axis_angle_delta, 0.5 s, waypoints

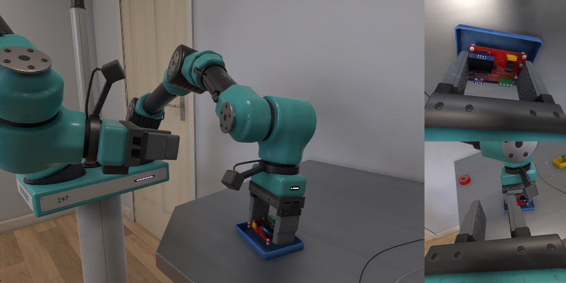R 694 -134 184, 29 94 -17, 96 -29 -2, 33. L 798 13 29, -4 -10 -99, -93 36 1, 69. Camera 1060 -379 274, -71 67 -19, 69 73 -1

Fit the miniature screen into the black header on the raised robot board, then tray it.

right position: 0.1 0.0 -0.1; rotation: 0.42 0.89 -0.17 0.3
left position: 0.0 0.0 -1.2; rotation: -0.04 -0.08 -1.00 0.7; gripper: 5.6
